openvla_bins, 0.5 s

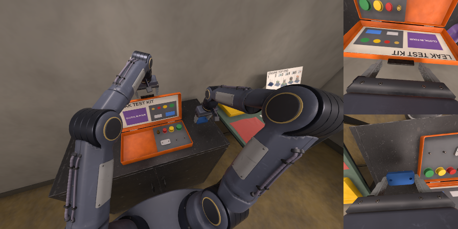R 184 29 704, -6 56 83, -96 20 -20, 73. L -143 -120 670, -9 44 89, -96 19 -20, 102. Base. Camera 651, 0 -71 -70

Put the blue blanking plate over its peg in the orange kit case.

98 147 123 128 128 128 159 90 161 78 119 130 127 243 128 128 128
